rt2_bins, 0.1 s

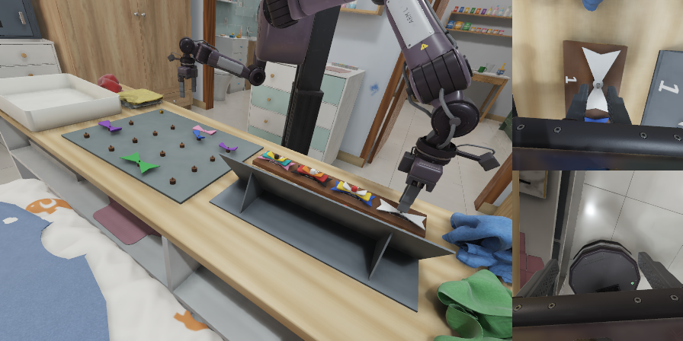R 441 -110 806, 0 0 -100, -26 -96 0, 110. L -211 707 838, 0 0 -100, 58 81 0, 25. Base. Camera 184 1130 1157, -9 -84 -53, -99 3 12

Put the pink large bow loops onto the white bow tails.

0 128 128 128 128 128 128 0 139 119 134 128 128 130 196 128 128 128
